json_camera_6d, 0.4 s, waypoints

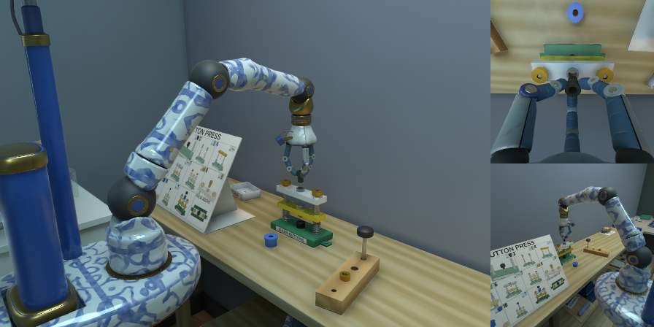R 173 25 1299, 4 96 28, -17 -27 95, 19, tips 0 -17 146, 16 10 146, -14 8 146. Base. Camera 612, -3 -96 -29
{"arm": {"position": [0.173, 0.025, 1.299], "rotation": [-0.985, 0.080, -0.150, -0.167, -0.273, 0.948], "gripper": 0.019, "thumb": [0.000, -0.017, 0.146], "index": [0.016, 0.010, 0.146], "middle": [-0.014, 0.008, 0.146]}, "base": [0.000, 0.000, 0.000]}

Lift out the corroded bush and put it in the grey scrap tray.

{"arm": {"position": [0.154, -0.007, 1.354], "rotation": [-0.998, -0.039, -0.052, -0.035, -0.361, 0.932], "gripper": 0.004, "thumb": [0.000, 0.001, 0.136], "index": [-0.006, -0.006, 0.131], "middle": [0.009, -0.004, 0.132]}, "base": [0.000, 0.000, 0.000]}
